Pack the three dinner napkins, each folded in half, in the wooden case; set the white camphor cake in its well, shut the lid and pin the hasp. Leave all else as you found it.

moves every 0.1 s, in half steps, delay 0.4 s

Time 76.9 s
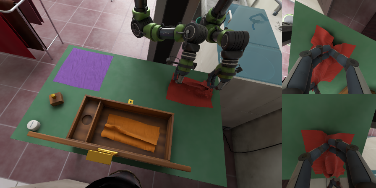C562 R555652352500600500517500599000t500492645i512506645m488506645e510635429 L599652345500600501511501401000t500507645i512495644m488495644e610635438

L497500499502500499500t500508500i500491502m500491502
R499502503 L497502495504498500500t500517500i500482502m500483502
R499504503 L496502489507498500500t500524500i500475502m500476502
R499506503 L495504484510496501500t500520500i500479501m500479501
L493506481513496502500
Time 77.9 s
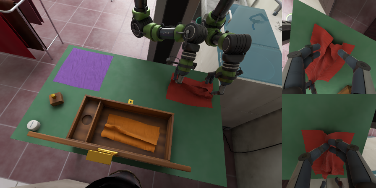C562 R555653352500600500517500598000t500492645i512506645m488506645e510635430 L598653341499600508513508401048t500533645i512468647m488468647e608636430

R498506501 L493504481511498503500
R498506501 L493504481513496502500
R498506501 L494506483511496503500
R499504503 L495510484510496501500
L496518486507498500500
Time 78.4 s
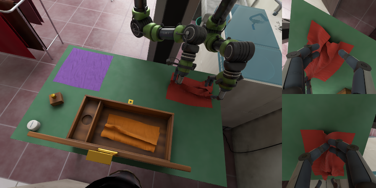C562 R555654352500600500517500599000t500492645i512506645m488506645e509635430 L597654337497599517515517403049t500534645i512467647m488467647e607637420

R499502503 L498528492
L498536497503500501500
L497534499
L498526497
L496514486
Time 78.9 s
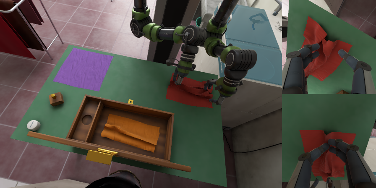C562 R555655352500600500517500598000t500492645i512506645m488506645e509636430 L596657334496597523517524404049t500534645i512467647m488467647e606637414

L494506475
L490502468
L491502466t500505501
L491500466t500506501
L491500466t500507502
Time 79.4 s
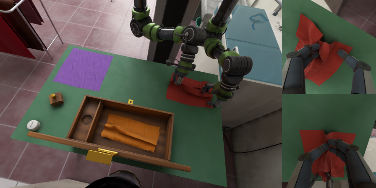C562 R555655352500600500517500599000t500492645i512506645m488506645e509636431 L596662332496597524517524405046t500531645i512467647m488467647e606637415

L490496468t500508502
L492488475t500509501
L496468486497500499500
L502452508495500499500t500506500
L515448545482500497500t500499500
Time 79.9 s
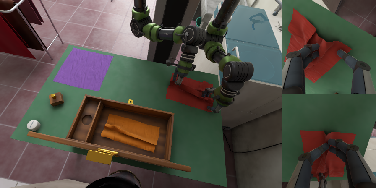C562 R555655352500600500517500598000t500492645i512506645m488506645e509636430 L594662325496597524517524405045t500530645i512467647m488467647e605636408

L524456579471500494500t500496500
L532468600464500494500
L531472594465500493500
L521482562476500496500
hold
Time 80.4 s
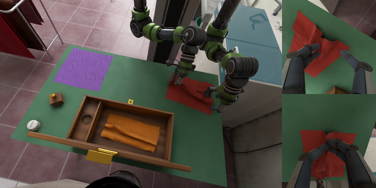C562 R555655352500600500517500598000t500492645i512506645m488506645e509636431 L595655326497598518517519403053t500538646i512467647m488467647e605636406

L502498508
hold
hold
hold
hold
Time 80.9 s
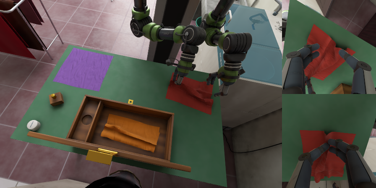C562 R555655352500600500517500598000t500492645i512506645m488506645e509636430 L600651339500600500518500402050t500535646i512467647m488467647e609636432

hold
R499498503
hold
hold
hold
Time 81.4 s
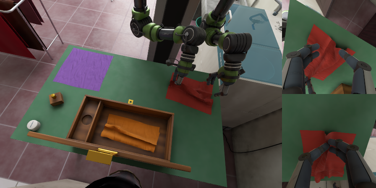C562 R555655352500600500517500598000t500492645i512506645m488506645e509636430 L600651340500600500518500402050t500535646i512467647m488467647e609636432

hold
L494504490500502500500t500507500i500492500m500493500
L488508477500504500500t500511500i500488500m500488500
L482514466500508500500
L480516463500508500500
L479516461500508500500
L482516462500508500500
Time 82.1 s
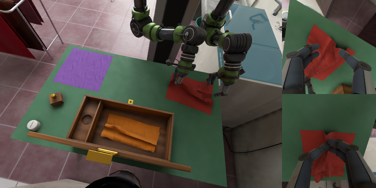C562 R555655352500600500517500598000t500492645i512506645m488506645e509636431 L600651339500600500518500402052t500536646i512466647m488466647e609636431

L484520465500508500500
L485526472500506500500
L490536483500504500500
L493542492
L497540499
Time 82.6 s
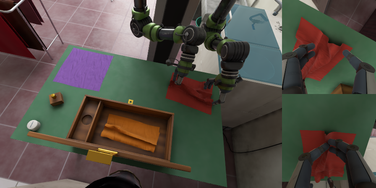C562 R555655352500600500517500598000t500492645i512506645m488506645e509636431 L596655330500600501512501401072t500545646i512456647m488456647e607637423

L498530501
L501516502
hold
hold
hold
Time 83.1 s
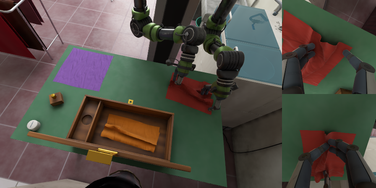C562 R555655352500600500517500598000t500492645i512506645m488506645e509636431 L594662327500600501509501400072t500545646i512456647m488456647e607637423

L500504504t500507500i500493500m500493500
L501504506t500518499i500483499m500483499
L501504509t500529498i500472498m500473498
L502504511t500528496i500471497m500471497
L500502512t500510499i500477496m500476496
L502500511t500501500i500495499m500494499
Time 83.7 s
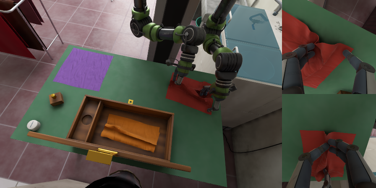C562 R555655352500600500517500598000t500492645i512506645m488506645e509636431 L594663327500600500509500400082t500551646i512452647m488452647e608637424

Lt500495502i500505502m500505502
L502498508t500489503i500513504m500513504
L500498507t500483505i500516505m500517505
L501500509t500481504i500516504m500517504
L501502509
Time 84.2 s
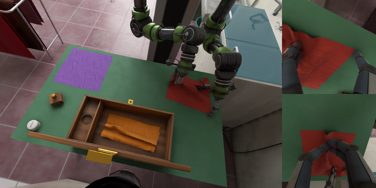C562 R555655352500600500517500598000t500492645i512506645m488506645e509636431 L594664329500600501509501400126t500573644i512424644m488424644e608637425

L501504509t500492501i500508501m500508501
L502504508t500498500i500504500m500504500
L502504508t500501499i500501499m500501499
L502504508t500502499i500499499m500500499
L503504510t500503499m500499499
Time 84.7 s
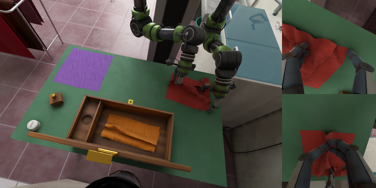C562 R555655352500600500517500598000t500492645i512506645m488506645e509636431 L594663330500600500509500400100t500557648i512439649m488440649e608637427

L503504510t500502499
L503504510t500502499i500498499
L502504508
hold
hold
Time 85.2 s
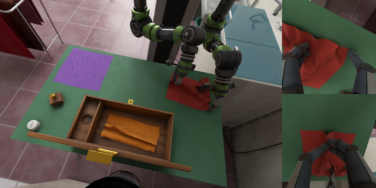C562 R555655352500600500517500598000t500492645i512506645m488506645e509636431 L595663331500600501509501400102t500560647i512441648m488440648e608637428

L500502504
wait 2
L500480504t500496500i500501500m500502500
L501458509t500490501i500505501m500507501
L504442523t500484501i500511501m500512501
L509444541498498501500t500484501i500512501m500512501
L512454558t500502499i500499499m500498499
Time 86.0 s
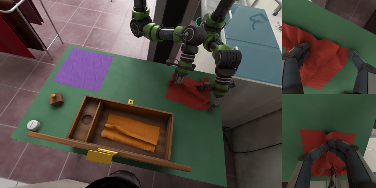C562 R555655352500600500517500598000t500492645i512506645m488506645e509636431 L595663332500600501509501400103t500561646i512441647m488440647e608636428

L511462561500498500500t500504498i500496498m500496498
L509476546t500506498i500499498m500499498
Li500502499m500502499
hold
hold
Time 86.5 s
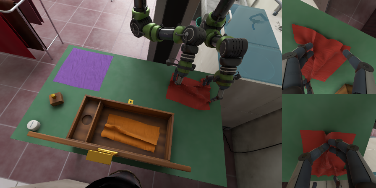C562 R555655352500600500517500598000t500492645i512506645m488506645e509636431 L597653340500600500510500401085t500550646i512448647m488447647e609636433

hold
hold
hold
hold
L499498503
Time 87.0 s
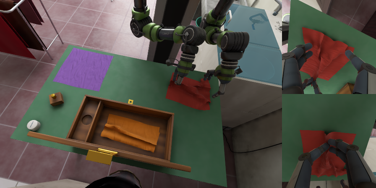C562 R555655352500600500517500598000t500492645i512506645m488506645e509636430 L597651342500600501510501401085t500552645i512449646m488449646e610636435

hold
L500498504
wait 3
L498502501t500495500i500505500m500505500
L497506499t500487500i500513500m500513500
L496508498t500487500i500513500
L495508499t500488500i500512500m500512500
L495508499500502500500t500488500i500512500m500512500
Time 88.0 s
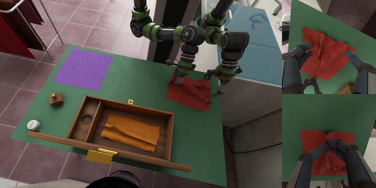C562 R555655352500600500517500598000t500492645i512506645m488506645e509636431 L598651343500600501510501401085t500552645i512449646m488449646e610636435

L496508500t500498500i500501500m500501500
L497510499t500493499i500505499m500505499
L497510499t500496500i500505500m500505500
L496510498500502500500i500505500m500505500
L495508499t500501501i500500501m500500501
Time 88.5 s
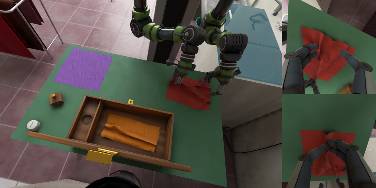C562 R555655352500600500517500598000t500492645i512506645m488506645e509636430 L597653342500600501510501401053t500536645i512465646m488465646e610636435

L495508499t500494499i500504500m500504500
L496508500498502501500t500499500i500502500m500502500
L497510499t500494499i500505499m500505499
L497510499500502500500t500502500i500499500m500501500
L497516499i500499500m500499500
